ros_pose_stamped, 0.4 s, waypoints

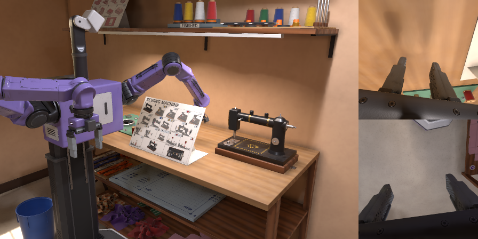R 368 -211 1035, 0 0 -100, 0 100 0, 94. L 217 605 872, -40 5 -92, -38 -92 11, 43. Base. Camera 1244 -772 1445, -60 74 -29, 78 63 1
right_pose: {position: {x: 0.3680, y: -0.2108, z: 1.0354}, orientation: {x: -0.001, y: 1.000, z: 0.000, w: 0.000}}
right_gripper: {position: 0.0940}
left_pose: {position: {x: 0.2173, y: 0.6047, z: 0.8716}, orientation: {x: 0.958, y: -0.200, z: -0.205, w: 0.016}}
left_gripper: {position: 0.0431}
base: {forward: 0.0000, left: 0.0000, turn_left: 0.000}

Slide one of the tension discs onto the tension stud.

right_pose: {position: {x: 0.3678, y: -0.2108, z: 1.0355}, orientation: {x: -0.001, y: 1.000, z: 0.000, w: 0.001}}
left_pose: {position: {x: 0.1075, y: 0.5839, z: 0.8678}, orientation: {x: 0.972, y: 0.069, z: -0.211, w: 0.074}}
